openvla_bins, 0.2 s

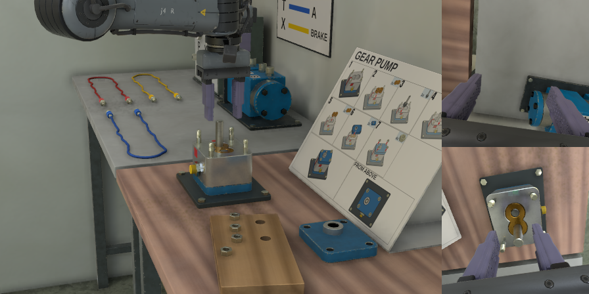R 4 -68 1316, 0 95 31, -95 10 -30, 48. L 39 -226 1634, 0 95 31, -29 -29 91, 94. Base. Camera 500, 0 -95 -31

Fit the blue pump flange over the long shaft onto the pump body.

138 126 114 129 109 121 130 128 128 128 128 128 128 255 128 128 128
